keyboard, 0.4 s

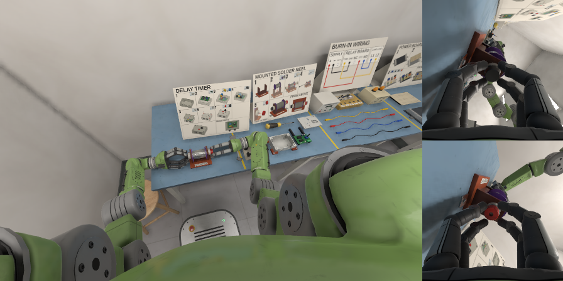R 13 667 360, -97 14 -22, -2 -88 -48, 17, tips 18 -17 146, 18 17 146, -18 17 147, -18 -16 147. L -135 670 328, 98 0 22, -10 -89 45, 16, tips 19 16 147, 18 -16 146, -18 -17 147, -18 17 146. Base. Head -13 57. Camera 729, 0 84 54, 100 0 0

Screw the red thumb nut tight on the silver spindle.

R> a1 s1 k2 x11 thumb 0 6 0 index 0 -6 0 middle 0 -7 0 ring 0 8 -1 L> d1 i1 x12 thumb 0 -7 0 index 0 6 0 middle 0 7 1 ring 0 -5 0
